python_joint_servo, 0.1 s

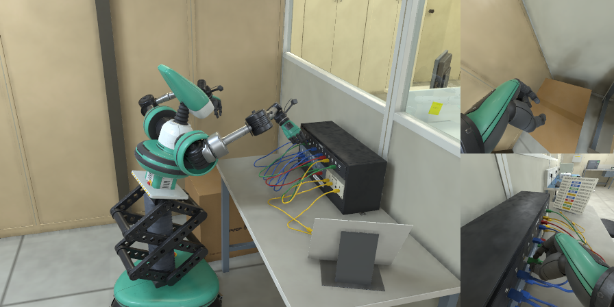R joints 138 20 -120 78 -104 103 -15, 679 -208 953, 57 -18 -80, -27 -96 2, 0, tips 17 37 124, 17 59 125, 7 45 63, -10 43 56, -22 42 51. L joints 107 88 -63 129 -108 93 -99, 490 345 962, 14 -17 -98, -76 -65 0, 14, tips 15 -27 124, 15 -68 126, 6 -43 74, -10 -40 66, -21 -39 59. Torso joints 117. Base. Camera -604 -1747 1776, 45 80 -41, 87 -49 0
right.servo_j([2.402, 0.342, -2.094, 1.369, -1.813, 1.795, -0.255])
right.gripper.move(0.000)
right.move_thumb(0.017, 0.037, 0.124)
right.move_index(0.017, 0.059, 0.125)
right.move_middle(0.007, 0.045, 0.063)
right.move_ring(-0.010, 0.043, 0.056)
right.move_little(-0.022, 0.042, 0.051)
left.servo_j([1.862, 1.535, -1.099, 2.246, -1.893, 1.615, -1.727])
left.gripper.move(0.014)
left.move_thumb(0.015, -0.027, 0.124)
left.move_index(0.015, -0.068, 0.126)
left.move_middle(0.006, -0.043, 0.074)
left.move_ring(-0.010, -0.040, 0.066)
left.move_little(-0.021, -0.039, 0.059)
torso.move(0.117)
base.move(0.000, 0.000, 0.000)

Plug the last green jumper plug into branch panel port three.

right.servo_j([2.397, 0.338, -2.096, 1.352, -1.817, 1.788, -0.264])
right.move_thumb(0.020, 0.060, 0.115)
right.move_index(0.020, 0.037, 0.115)
right.move_ring(-0.010, 0.043, 0.055)
left.servo_j([1.861, 1.532, -1.100, 2.243, -1.894, 1.615, -1.727])
left.move_thumb(0.015, -0.026, 0.124)
